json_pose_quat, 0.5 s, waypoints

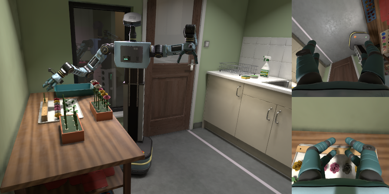R 475 -595 184, 41 -65 -65, -85 -53 0, 22, tips 19 -19 131, 19 19 131, -19 19 131, -19 -19 131. L 406 450 418, 0 0 -100, 0 -100 0, 112, tips 19 66 131, 19 -66 131, -19 -66 131, -19 66 131. Base. Camera 1879 254 578, -96 -6 -29, -8 100 3
{"right": {"position": [0.475, -0.595, 0.184], "rotation": [0.203, 0.795, -0.438, 0.368], "gripper": 0.022, "thumb": [0.019, -0.019, 0.131], "index": [0.019, 0.019, 0.131], "middle": [-0.019, 0.019, 0.131], "ring": [-0.019, -0.019, 0.131]}, "left": {"position": [0.406, 0.450, 0.418], "rotation": [0.000, 1.000, 0.000, -0.001], "gripper": 0.112, "thumb": [0.019, 0.066, 0.131], "index": [0.019, -0.066, 0.131], "middle": [-0.019, -0.066, 0.131], "ring": [-0.019, 0.066, 0.131]}, "base": [0.000, 0.000, 0.000]}

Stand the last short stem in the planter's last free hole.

{"right": {"position": [0.457, -0.639, 0.173], "rotation": [0.213, 0.782, -0.460, 0.361], "index": [0.019, 0.019, 0.132]}, "left": {"position": [0.406, 0.449, 0.418]}}
